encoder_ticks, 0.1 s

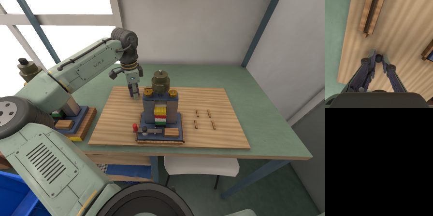R joints -45 100 79 98 -102 -99 32, 731 -46 32, 0 0 -100, -100 -6 0, 15. Torso joints 604. Base. Head -17 47. Camera 232 -24 454, 65 -20 -73, -30 -95 0
1536,3187,2947,3165,890,920,2409,15,604,0,0,2048,1850,2580

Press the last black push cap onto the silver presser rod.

1536,3187,2947,3165,890,920,2409,0,604,0,0,2048,1850,2580
